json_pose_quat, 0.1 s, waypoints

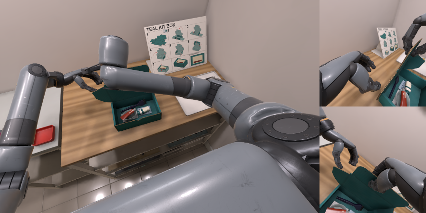R 569 -7 1104, 10 0 -100, 100 0 10, 0, tips 17 40 123, 24 54 124, 6 54 124, -13 53 121. L 627 99 1027, -32 -61 -72, -87 50 -3, 42, tips 17 -17 124, 26 -76 125, 6 -76 125, -15 -76 121. Base. Camera 116 -26 1498, 51 -20 -84, -36 -93 0
{"right": {"position": [0.569, -0.007, 1.104], "rotation": [0.033, 0.705, 0.708, 0.035], "gripper": 0.000, "thumb": [0.017, 0.040, 0.123], "index": [0.024, 0.054, 0.124], "middle": [0.006, 0.054, 0.124], "ring": [-0.013, 0.053, 0.121]}, "left": {"position": [0.627, 0.099, 1.027], "rotation": [0.314, 0.460, -0.806, 0.199], "gripper": 0.042, "thumb": [0.017, -0.017, 0.124], "index": [0.026, -0.076, 0.125], "middle": [0.006, -0.076, 0.125], "ring": [-0.015, -0.076, 0.121]}, "base": [0.000, 0.000, 0.000]}

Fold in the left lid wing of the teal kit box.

{"right": {"position": [0.570, -0.008, 1.105], "rotation": [0.033, 0.705, 0.707, 0.036], "thumb": [0.021, 0.067, 0.111], "index": [0.023, 0.039, 0.117], "middle": [0.006, 0.046, 0.120], "ring": [-0.013, 0.049, 0.120]}, "left": {"position": [0.626, 0.099, 1.028], "rotation": [0.312, 0.462, -0.807, 0.196], "gripper": 0.043, "index": [0.027, -0.076, 0.125]}, "base": [0.000, 0.000, 0.001]}
